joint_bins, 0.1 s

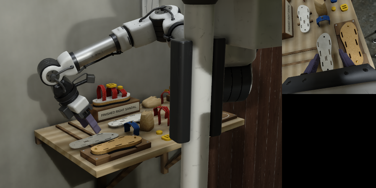R joints 16 105 -108 103 -89 100 161, 689 152 908, 11 -51 -85, -98 -21 0, 62. Torso joints 652. Base. Camera -418 518 1328, 86 -43 -27, -45 -89 -3

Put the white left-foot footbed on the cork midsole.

127 126 126 125 126 127 127 145 128 128 128 128
